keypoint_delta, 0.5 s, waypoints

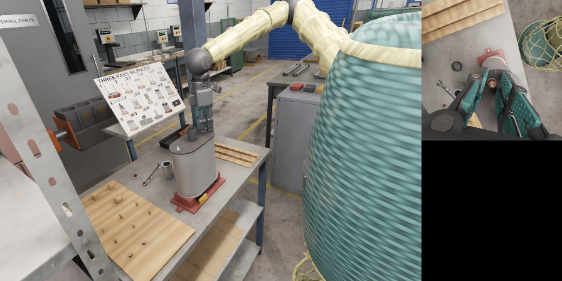R -49 365 762, 1 100 0, 33 0 -94, 24. Base. Camera 627, -4 49 87, 100 7 0

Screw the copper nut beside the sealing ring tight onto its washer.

R500500500495500498505500502 B500500500
